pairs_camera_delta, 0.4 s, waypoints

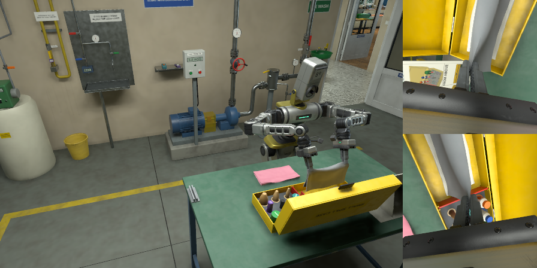R 565 183 1343, 24 97 4, 23 -1 -97, 5. L 772 150 1393, 5 100 -1, -23 2 97, 5. Base. Camera 1037, -2 -87 -49

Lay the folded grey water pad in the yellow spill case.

R: position x=+28 y=+88 z=-78 rotation rx=-8.6 ry=+1.6 rz=-2.0 grip=-3 | L: position x=+28 y=+88 z=-78 rotation rx=-9.3 ry=+1.6 rz=-1.9 grip=-5
